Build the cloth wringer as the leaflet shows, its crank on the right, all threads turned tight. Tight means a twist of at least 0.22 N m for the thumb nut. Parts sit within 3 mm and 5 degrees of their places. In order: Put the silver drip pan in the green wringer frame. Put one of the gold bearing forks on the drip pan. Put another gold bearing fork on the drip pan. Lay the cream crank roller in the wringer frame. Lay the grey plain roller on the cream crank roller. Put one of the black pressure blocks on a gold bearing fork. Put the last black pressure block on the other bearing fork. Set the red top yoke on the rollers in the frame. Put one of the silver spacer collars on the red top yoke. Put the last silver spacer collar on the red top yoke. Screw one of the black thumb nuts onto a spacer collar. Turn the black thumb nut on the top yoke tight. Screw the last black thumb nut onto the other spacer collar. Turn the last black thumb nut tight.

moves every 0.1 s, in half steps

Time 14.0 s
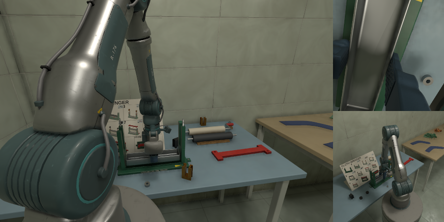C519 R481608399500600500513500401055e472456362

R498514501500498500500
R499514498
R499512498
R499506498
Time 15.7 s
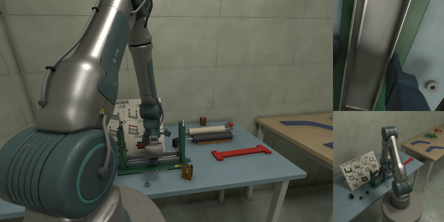C519 R481612399500600500514500401069e472459366

R501444493500502500480
R502412490500510500500
R503398489500518500500
R508390482500522500500
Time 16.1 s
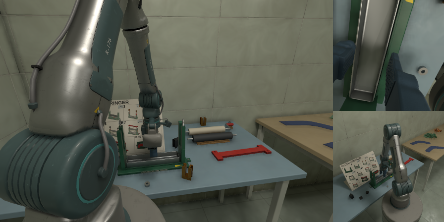C519 R481599398500600500510500400049e469449352

R515392469500526500500
R522398456498526501500
R527402449498526501500
R532406445498526501500
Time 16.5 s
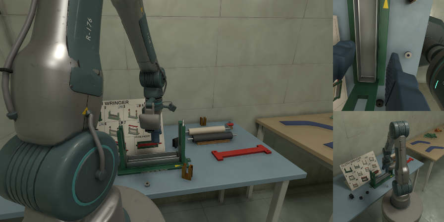C519 R485576390500600501490501400049e466440331

R534408441497528499500
R545414444497528499500
R560422452499526498500
R583446469499522498500
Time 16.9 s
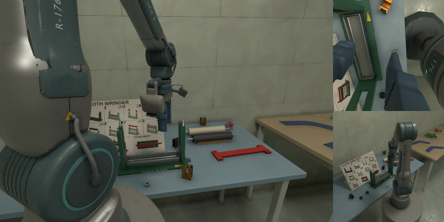C519 R493560380500600501473501404049e461435312

R599472486497518499500
R600514501497512499500
R586550504
R557584501
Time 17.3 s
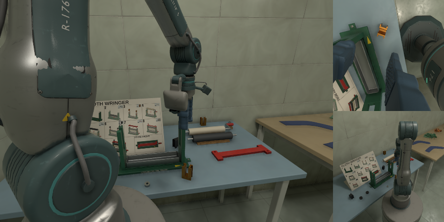C519 R512558378500600500463500407049e469437318

R529600498
R508608498
R501604497
R499584498
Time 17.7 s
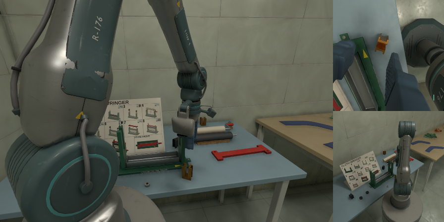C519 R517581379500600500463500407049e480443332

R498560496
R498530496
hold
hold
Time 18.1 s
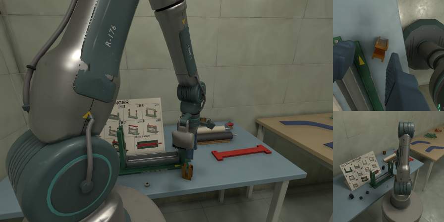C519 R518589378500600500463500407049e485446337

hold
R492518502500502500500
R486540503500504500500
R483554502500504500500
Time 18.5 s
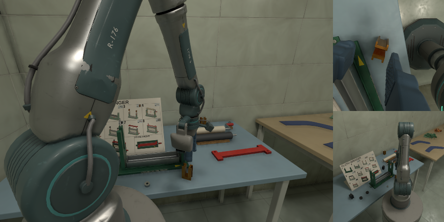C519 R516593379500600500462500408049e486447340

R488550499
R493540499500502500500
R497530499
R498524501
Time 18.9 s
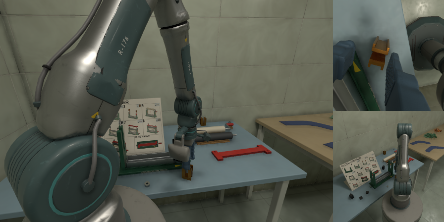C519 R515601379500600500460500408049e490452347

R499522498
R501520502
R500518504
hold
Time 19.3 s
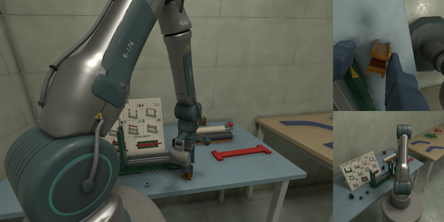C519 R515607380500600500460500408049e493455350

R498502501
R499498498
R499498498502500499460
R499498498502500499460
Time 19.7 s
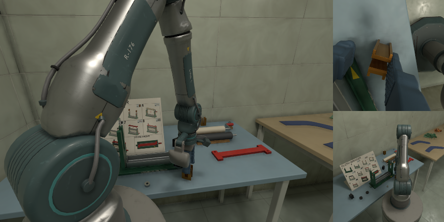C519 R515607380500600500460500408048e493456351

R499498498500500500460
R499496498500500500460
hold
hold
hold
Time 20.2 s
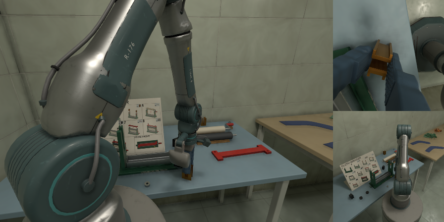C519 R515607380500600500460500408025e493456351

hold
hold
R497496499
hold
R497494499
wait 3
R499472498
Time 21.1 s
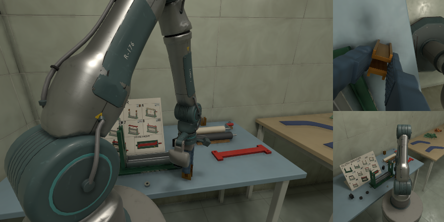C519 R515607380500600500460500408025e493455351

R495448498500502500500
R476426497500512500500
R452420494500522500500
R429420495500530500500
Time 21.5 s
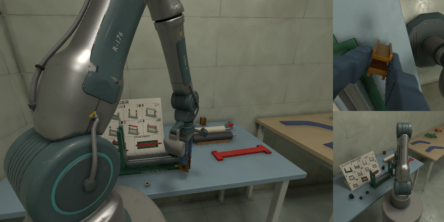C519 R511595380500600500453500412025e484447342

R415424493500532500500
R406430494501534502500
R404430495501534502500
R404432499499534503500
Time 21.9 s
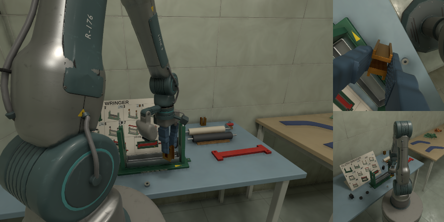C519 R493580379501600500433501425025e469439328

R405432505499534503500
R406432514499534503500
R408430522501534502500
R410430532501534502500
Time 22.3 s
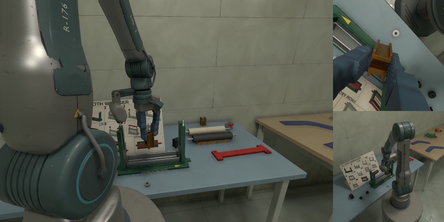C519 R474567381501600500417501444025e459436316

R413432540501534502500
R415434548499534503500
R417436553499532503500
R417438558501532502500
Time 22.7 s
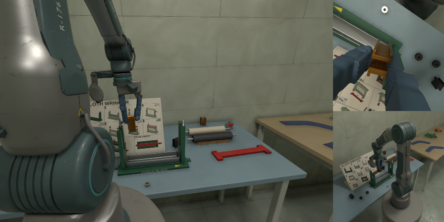C519 R457554390501600499406501465025e456435313

R419448557501532502500
R433478545501528502500
R453512532501520502500
R477536517
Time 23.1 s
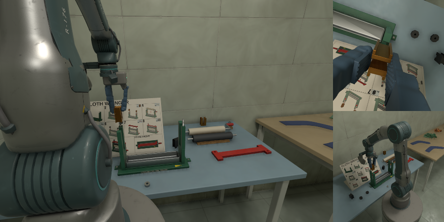C519 R444548399501600499402501483025e454436319

R494540506501504502500
R502526499
R501508497
hold
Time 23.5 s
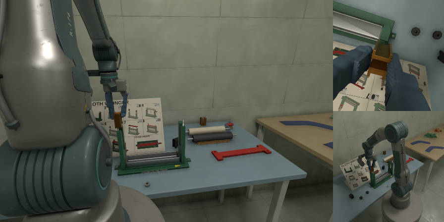C519 R442555401500600499401500486025e453437324

hold
hold
hold
R504498498
hold
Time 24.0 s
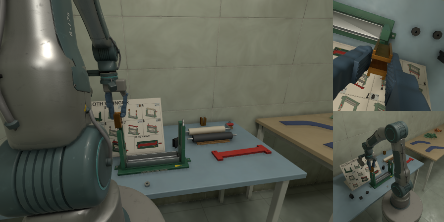C519 R442555401500600499401500486025e453437324

R504498498
hold
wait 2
R502504495502500499500
R503512494
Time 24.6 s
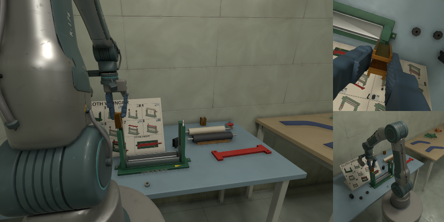C519 R443556401500600500401500486025e453437324

R503522494
R503528496
R501540497
R501548497
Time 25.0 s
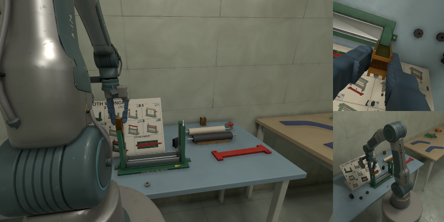C519 R443562400500600500401500485025e453438327

R501552497
R501552497
R501552497
R501552497
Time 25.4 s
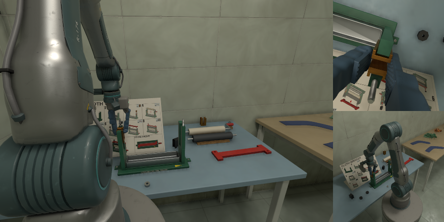C519 R443574400500600500401500485025e452441336

R501548497
R501540497
R501530497
R501520497
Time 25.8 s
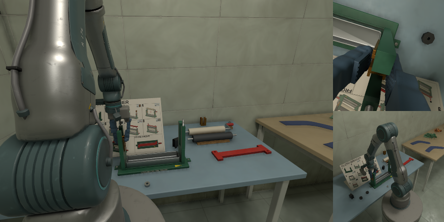C519 R443583400500600500401500485025e451444343

R501510497
hold
hold
R501500497500500500513
hold
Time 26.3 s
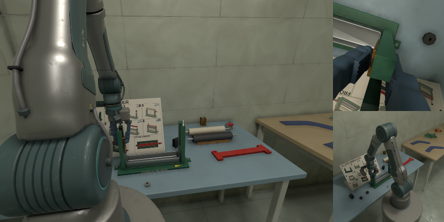C519 R443585400500600500401500485025e450444344

hold
hold
hold
hold
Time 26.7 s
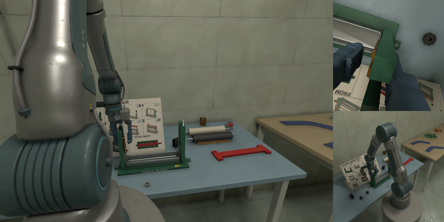C519 R443585400500600500401500485038e450444344

R499472498
R496444497
R496414497
R499400498
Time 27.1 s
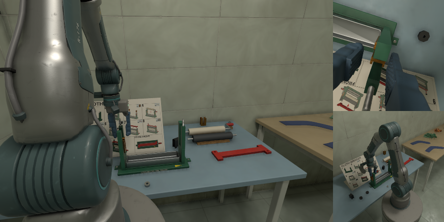C519 R443576400500600500401500485038e451441336

R500392500
R500396500
R500416500
R502440499
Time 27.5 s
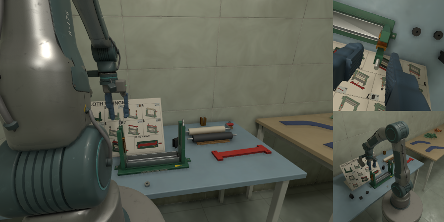C519 R443556400500600501401500486038e453437323

R501468497
hold
hold
hold
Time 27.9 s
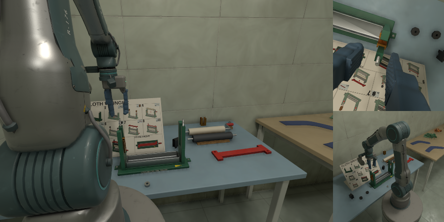C519 R443552400500600500401500486038e453437321

B501498500
B503492500
R502498499 B506483500
B509473500
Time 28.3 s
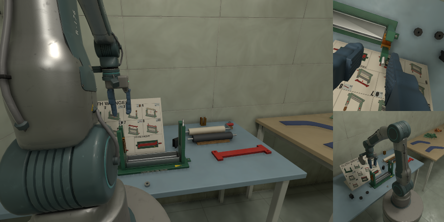C519 R445552401501600500401501485038e457437322

B512464500
B515455500
B518448500
B520442500
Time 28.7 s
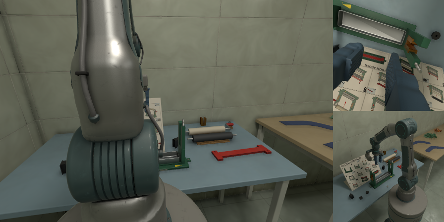C519 R466552406500600500401501486038e474437326

B522437499
B523434499
B524431500
B524430500
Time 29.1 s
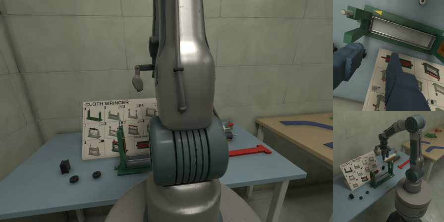C519 R491552413500600500401500486038e502437333

B523431500
B523433500
B522436500
B520441499
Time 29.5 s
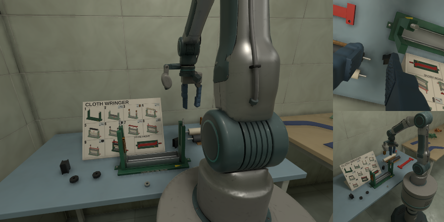C519 R523552420500600500401500486038e530437340

B518447499
B516453500
B514461500
B510470500
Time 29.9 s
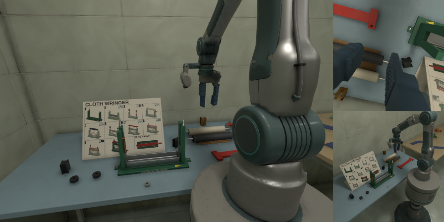C519 R540552425500600500401500486038e550437345

B507480500
B504489500
hold
hold
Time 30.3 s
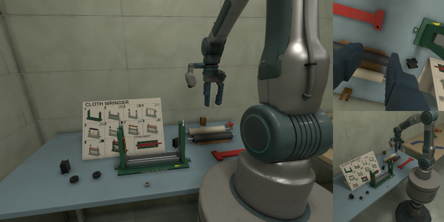C519 R545552426500600500401500486038e556437347

hold
hold
R502500504500498500500
R507508521502488499500
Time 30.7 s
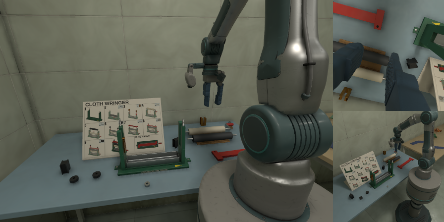C519 R545552426500600500401500485038e556437347

R514520547503476496500
R522532575506462494500
R525540593508454494500
R526542600509450495500
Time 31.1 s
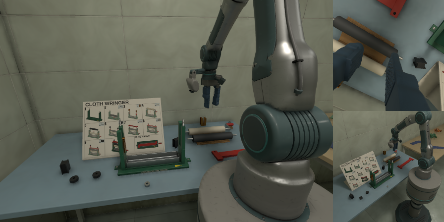C519 R549559443503600504409505458038e555440360

R526542600511448494500
R527542601511448494500
R527542601512448496500
R526542604512448498500
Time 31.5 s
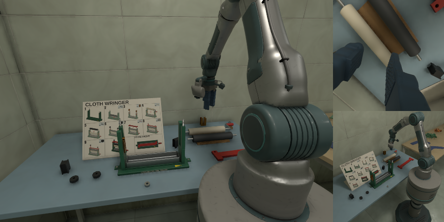C519 R554569464503599511431510429038e556448378

R525542602513448500500
R525542602513448500500
R525542602513448500500
R523542603514448501500
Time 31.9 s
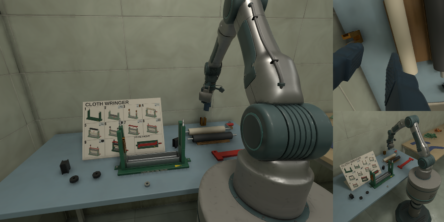C519 R559578486497598518461516409038e559459393

R522542601513448502500
R523540599512450505500
R521538595512452505500
R518530576509462504500
